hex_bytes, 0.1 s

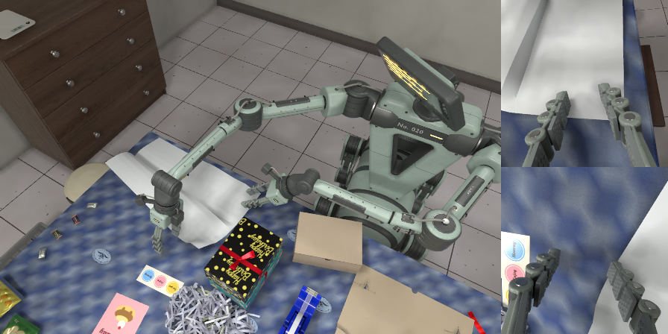R -245 945 449, -16 97 -16, 49 22 84, 63. L 3 950 600, -66 71 23, 33 0 95, 40. Camera 972, 0 79 61, 100 -1 0

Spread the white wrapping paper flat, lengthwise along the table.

7F57E780C800800800760800800800800800800A7B
